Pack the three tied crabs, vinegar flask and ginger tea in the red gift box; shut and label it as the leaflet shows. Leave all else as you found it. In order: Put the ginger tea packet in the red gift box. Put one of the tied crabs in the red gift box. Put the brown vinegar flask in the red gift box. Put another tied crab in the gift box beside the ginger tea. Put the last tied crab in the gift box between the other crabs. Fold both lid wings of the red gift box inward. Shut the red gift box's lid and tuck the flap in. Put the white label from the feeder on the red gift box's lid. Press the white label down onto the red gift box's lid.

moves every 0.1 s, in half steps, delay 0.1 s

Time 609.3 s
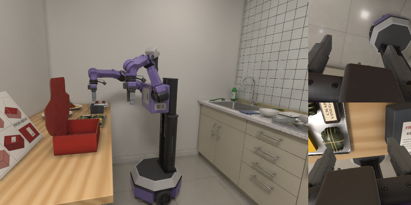C510 R373558588500600500469500595094e418508658 L462546499500600500468500595094e485476579

hold
R512506505496504504500
R529516513490510510500
R556518522489514512500
R580512531489512509500
R597498533497506500500 L501498501
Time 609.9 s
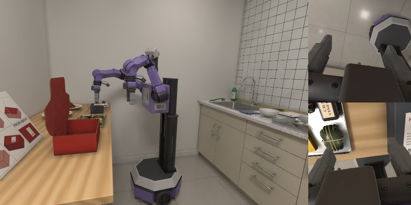C510 R379561590494600495475503597094e417504668 L462546499500600500468500595094e485476578

R603484533505496488500
R590480527511490485500
R571486520511486488500
R546494513508488494500
R523498508
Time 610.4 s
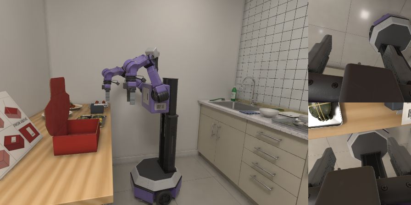C510 R398559596499600498471502596094e419497679 L462546499500600500468500595094e485476578

hold
hold
hold
R500496500e504490498 L500494500
R500482500e504478498 L500482500e500482500
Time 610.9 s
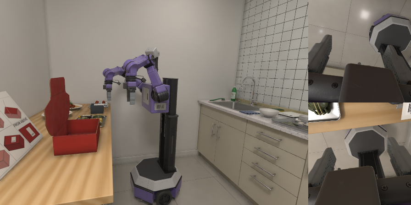C510 R401558597500600500469500595094e419496679 L462546499500600500468500595094e485476579

R500464500e504462498 L500464500e500466500
R500448500e503452500 L501448501e501454501
R500440500e503448500 L501440501e504450501
R500444500e500450500 L500444500e503450500
R501450501e500452500 L500450500e500452500
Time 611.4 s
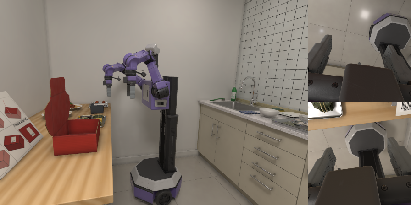C510 R401548597500600500469500595094e420488679 L462536499500600500468500595094e485469579

R500454500e500452500 L500454500e500452500
R500460500e497454500 L500460500e497454500
R500474500e497464500 L500474500e496462499
Re497482500
hold
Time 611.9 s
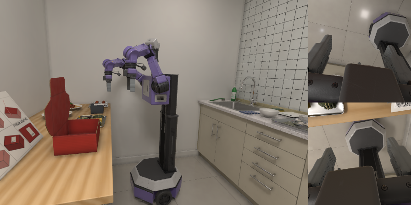C510 R401539597500600500469500595094e420477679 L462527499500600500468500595094e485458579

hold
hold
hold
hold
Le511494497
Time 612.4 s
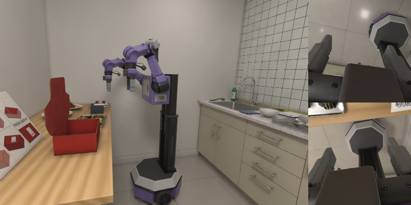C510 R401539597500600500469500595094e420477679 L462527499500600500468500595094e485457578

Le528488491
Le538484486
hold
hold
hold
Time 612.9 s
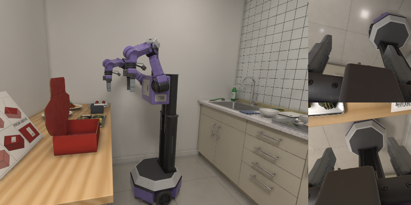C510 R401539597500600500469500595094e420477679 L462527499500600500468500595094e490455576

hold
B500500501
B500500506
B500500513
B500500521
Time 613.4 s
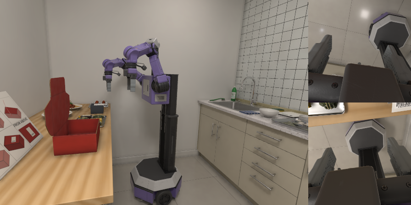C510 R401539596500600500468500595094e420477678 L463527499500600500467500595094e490455576

L501500499 B500500529
R501500499 B500500537
L503500500 B500500544
B500500550
R501498499 L503500500 B500500556
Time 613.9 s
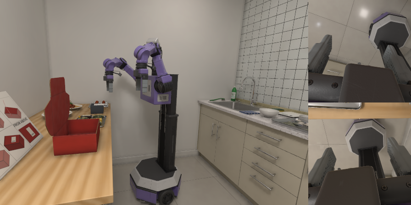C510 R407539582500600500456500590094e415477667 L481527494500600500456500590094e497455574

B500500562
B500500567
R501500499 L503500500 B500500572
B500500576
B500500579
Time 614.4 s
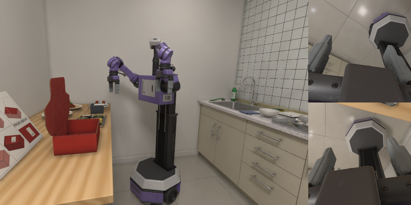C510 R421539561500600500438500578094e410477644 L512527491500600500437500578094e512455573

B500500581
B500500584
B500500585
B500500586
B500500585
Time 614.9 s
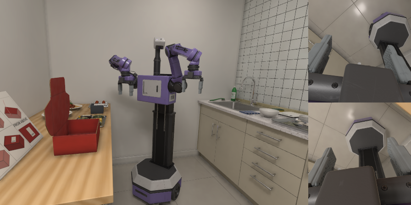C510 R451539535500600500415500553094e412477613 L560527499500600500415500553094e530455576

B500500585
B500500583
B500500580
B500500577
B500500573
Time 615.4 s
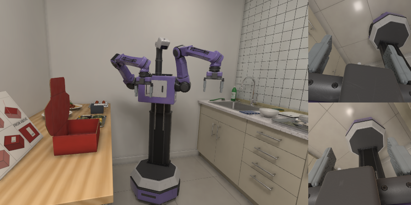C510 R484539522500600500403500525094e424477584 L599527521500600500403500525094e547455585

B500500569
B500500563
B500500558
B500500552
L499498499 B500500546
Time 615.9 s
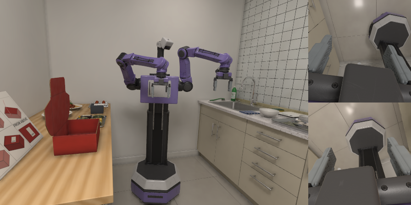C510 R511539519500600500400500501094e439477564 L623527545500600500400500501094e558455595

B500500538
R497500500 B500500531
B500500524
L497500500 B500500516
R497500500 L497500497 B500500508
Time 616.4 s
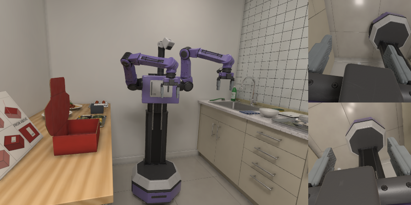C510 R525539519500600500401500489094e449477555 L633527558500600500401500489094e563455602

B502500502
B507500500
B515500499
B523500500
B531500500
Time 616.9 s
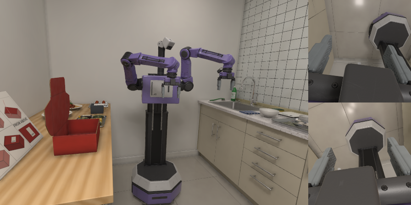C510 R526539516500600500401500488094e450477551 L634526556500600499401500488094e564455600

B538500500
B545500500
B550500500
B556500500
B560500501
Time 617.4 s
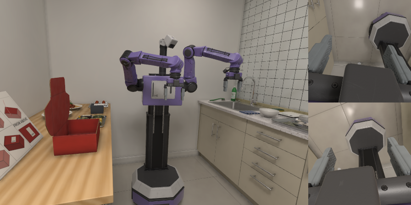C510 R529539493500600500401500488094e453477530 L637527533500600500401500488094e567455579

B565500501
B568500501
B570500500
B572500500
B573500500
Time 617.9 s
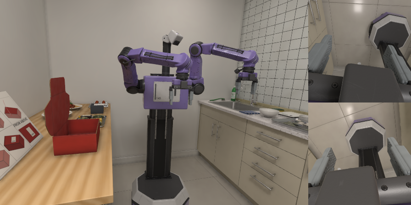C510 R534539457500600500401500488094e457477496 L642527498500600500401500488094e571455544

B573500501
B572500501
B571500501
B568500501
B564500501
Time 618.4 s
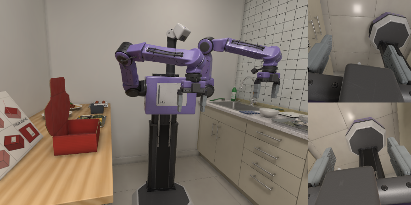C510 R539539419500600500401500488094e462477457 L647527460500600500401500487094e576455506

B560500500
B556500500
B551500500
B545500500
B538500500
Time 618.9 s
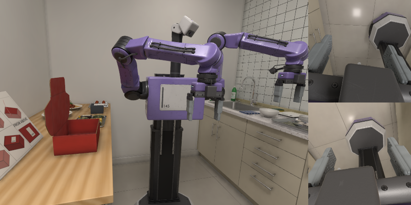C510 R543539389500600500401500488094e466477426 L650527430500600500401500487094e580455475

B530500500
B523500501
B516500500
B508500500
B502500498
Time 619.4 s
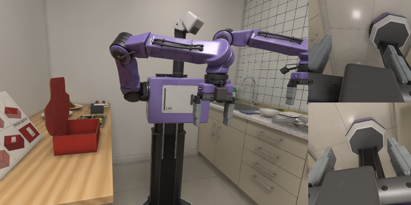C510 R545539376500600500401500487094e468477411 L652527416500600500401500487094e582455460

B500500493
B500500485
B500500476
R497500497 B500500469
L497500497 B500500462
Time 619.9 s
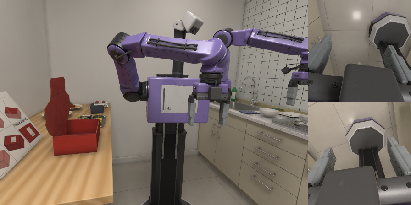C510 R539539375500600500400500492094e465477412 L648527411500600500400500492094e581455457

B500500456
R499500501 L497498500 B500500450
R497500500 B500500444
B500500438
B500500433
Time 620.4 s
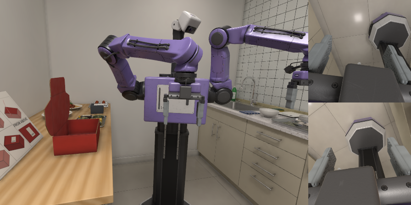C510 R520539375500600500400500508094e452477424 L634527393500600500400500508094e574455449

B500500428
B500500424
B500500421
B500500419
L499500499 B500500417
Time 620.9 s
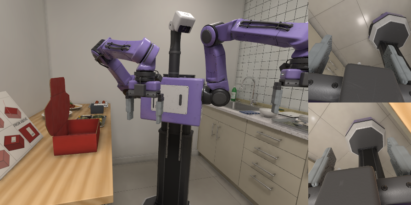C510 R486539383500600500407500537094e437477447 L600527366500600500407500537094e561455438

R499500501 B500500415
B500500414
B500500414
B500500415
B500500416
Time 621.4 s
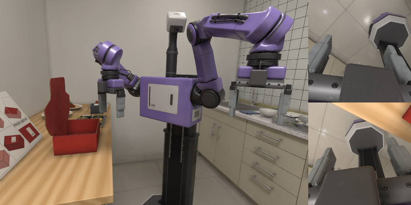C510 R454539402500600500424500564094e428477478 L557527349500600500423500564094e543455431

B500500418
B500500421
B500500425
L501500501 B500500429
B500500433
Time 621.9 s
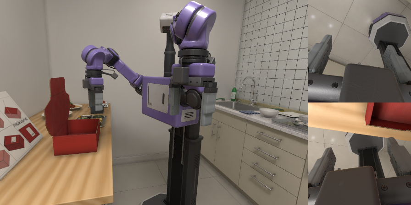C510 R432539427500600500446500584094e429477508 L515527347500600500445500584094e525455429

B500500438
R501500499 B500500444
L503498500 B500500451
B500500457
B500500463
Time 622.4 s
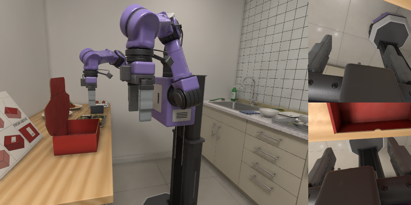C510 R420539449500600500464500593094e435477530 L485527354500600500464500593094e511455431

R501498499 B500500470
B500500478
L501502499 B500500486
R503500497 L504502498 B500500493
hold
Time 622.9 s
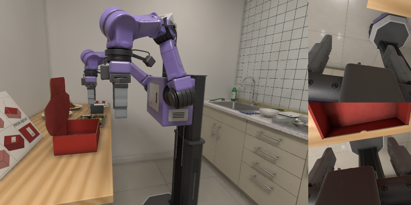C510 R417539458500600500473500596094e440477539 L473527358500600500473500596094e505455434

R501500499
hold
hold
R486508509499502510500 L488504510503504494500
R471520519495504520500 L474512522508508486500
R450534527487508534500 L453522541515516473500
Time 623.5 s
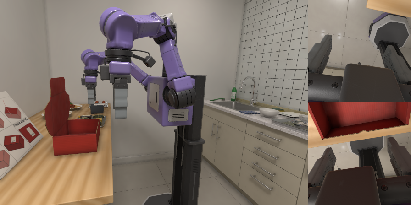C510 R417539459499600500473500596094e440476539 L473527358501600501473500596094e505455434

R436540531478510545497 L438532560520522461500
R437536515459506547500 L429538579522530450500
R447522495443502543500 L432540590523536443500
R469500474429498532500 L444532590522542438500e431542480
R486480462422496523497 L456520582519544438500e445538471
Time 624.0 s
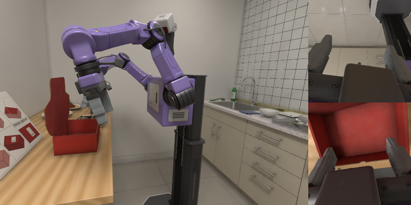C510 R405547463470594482477511597091e439478555 L461533370529595511488492599094e491461430

R496458458417494513500 L467502568514550442500e458532472
R499438463415492506500 L474486552508554447500e465528484
R494422480415490503500 L476466529504562455500e477518492
R486410500415490503497 L476448514500566462500e489508509
R475404526418490503500 L474434498496572472500e506494517
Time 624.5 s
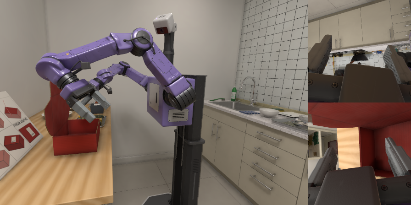C510 R402537454460555427469567567088e437493577 L451534387574567495525478594094e481469426

R468404552421490503500 L473428488494574480500e525480515
R465420582432488508500 L468432487497576492500
R465442599447484510496 L464444494501578499500
R471472607465480514500 L458464510507578507500
R481502608482478513500e563502553 L453482527515574514500
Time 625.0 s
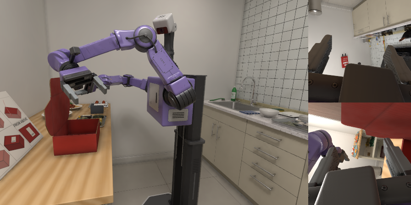C510 R395518467468504405462591517081e444516597 L444519386566556449572474565094e487463426

R495540605503474508500e558496543 L451502541525566520500
R506574599521470503496e549502535 L451516550533558526500
R515604593541468497500 L457528552543544530500
R520628590556468492500 L463536548552532529500
R523640590569472488500 L473540535558518529500e533522397
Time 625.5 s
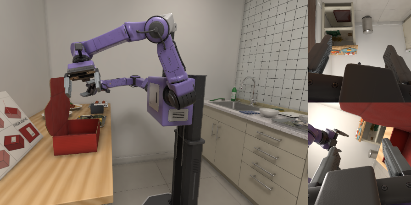C510 R396528491489506401454588510077e458516607 L433519396524575439597482515094e500458412

R522642591577476485500 L479542519562504528500
R517634593582482486500 L487546496565490525500
R510624594586486487497 L494546478564478522500
R501606599586494490500 L501546460559470516500
R492588602586498496497 L505542453550468511500
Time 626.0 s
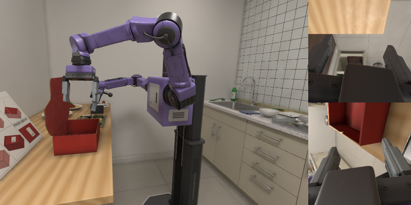C510 R401560512510560421458575551076e460514608 L428529399502598481600499508094e508466388

R480564607585504503500 L507534457536474506500
R471544607585506508500e479440470 L506522470521480503500
R463520602578508513500e480442468 L504512484510488501500
R462504590567510516500 L503504494
R467492568549508515500 L501500499
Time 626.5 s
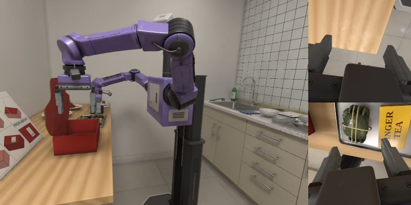C510 R398574536508596475460526588073e455503603 L429536391497600508596500527094e514474376

R475488545533506512500
R485490522519504506500
hold
R499500501
hold
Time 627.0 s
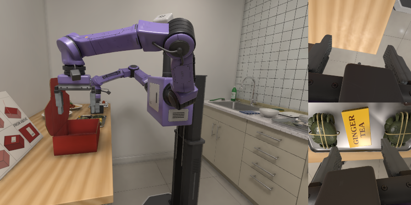C510 R393573546500600500463500593073e454496599 L430536391498600508596500528094e514474376

hold
R494522495500502500494
R488544492500506500491
R488568492500506500500
R491574495499506501500e474520487
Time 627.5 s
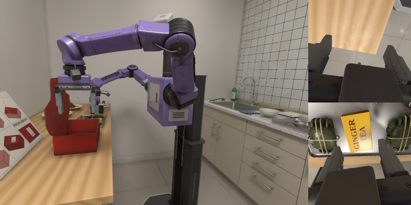C510 R392577545500600500464500593064e452496597 L430536391498600508596500528094e514474376

R496566496e480522492
R499550499e486518495
R500528500e491510497
Re496504499
hold
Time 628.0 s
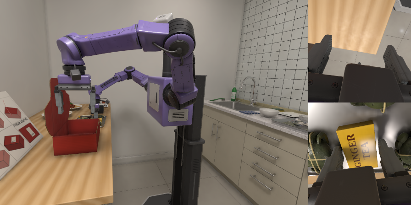C510 R391590544500600500467500594064e447499595 L430536391498600508596500528094e514474376

hold
R500498500500500500488
hold
hold
R500500500
hold
R500500500500500500497
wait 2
R500470500
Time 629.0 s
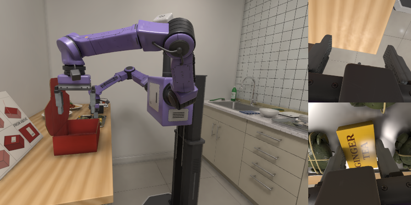C510 R390590544500600500467500594054e447499595 L430536391498600508596500528094e514474376

R501440496500498500500
R503416479501486499500e514476500
R508416459501472499500
R512434429501454499500
R518454405503440497500
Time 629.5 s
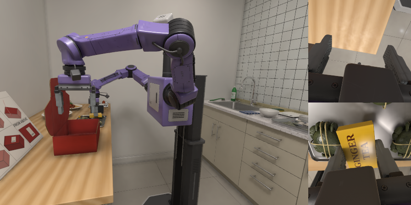C510 R391579542500600500462500593054e449495595 L430536391498600508596500528094e514474376

R523466387503434497500
R527464380501432499500e462476435
R528460379499434499500e465480435
R530458380499434499500e468482432
R528458382499436499500e472480425
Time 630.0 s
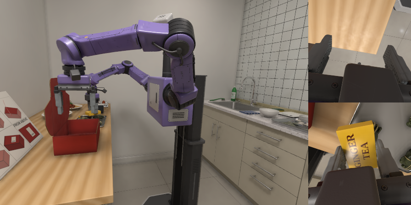C510 R396567516501600502420500560054e442488580 L429536391498600508596500528094e514474376

R528460379499434499500e473486420
R528466379497434500500e473492420
R528474382497432500500e473500420
R526490390497434500500e475510424
R522504403497438500500e476520431
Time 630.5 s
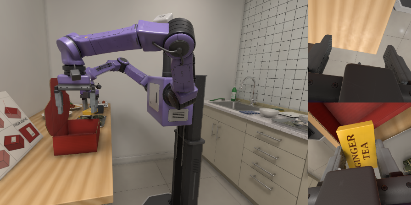C510 R403559488501600502400500509054e435485562 L429536391498600508596500528094e514474376

R514524429496452502500
R507534454496468502500
R502530480497484500500
hold
hold
